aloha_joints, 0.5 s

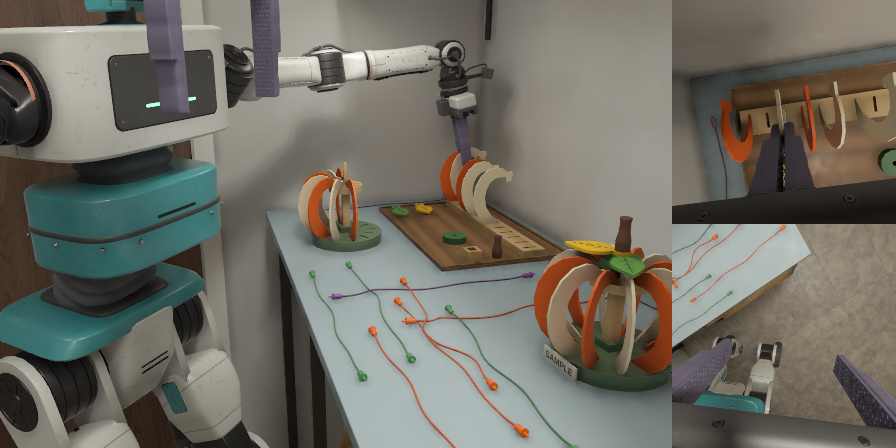R joints 152 34 -123 93 -42 97 -133, 397 -191 404, 0 0 -100, 0 -100 0, 128. L joints 50 86 -40 46 -99 83 -1, 338 797 143, 16 14 -98, 65 -76 0, 3. Torso joints 357. Base. Camera 770 -661 459, -46 84 -30, 88 47 -2
[0.870, 1.499, -0.691, 0.804, -1.728, 1.457, -0.020, 0.03, 2.650, 0.589, -2.140, 1.622, -0.729, 1.691, -2.318, 1.00, 0.357, 0.000, 0.000, 0.000]

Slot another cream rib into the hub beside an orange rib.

[0.766, 1.736, -0.824, 1.058, -1.420, 1.423, -0.303, 0.00, 2.651, 0.590, -2.141, 1.624, -0.729, 1.691, -2.318, 1.00, 0.357, 0.000, 0.000, 0.000]
